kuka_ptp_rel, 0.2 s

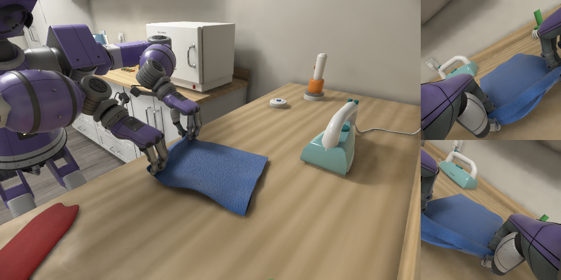R joints 128 4 -100 107 43 -78 99, 495 158 33, 20 12 -97, 95 24 22, 2, tips 19 34 124, 20 52 124, 6 50 125, -13 48 122. L joints 67 93 -42 142 38 -64 80, 450 310 34, 23 -2 -97, -95 -24 -22, 6, tips 16 -29 125, 22 -50 126, 6 -50 125, -12 -45 120. Torso joints 358. Camera 907 -120 371, -57 66 -49, 76 65 -1

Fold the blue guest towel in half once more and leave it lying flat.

R: PTP_REL {A1 2.45, A2 -0.11, A3 1.34, A4 -2.07, A5 3.24, A6 1.07, A7 -2.30}
R: GRIP(0.0)
L: PTP_REL {A1 2.59, A2 -1.69, A3 3.47, A4 -2.06, A5 5.83, A6 -2.47, A7 -4.69}
L: GRIP(0.4)
SET_torso({t1 -1.4})
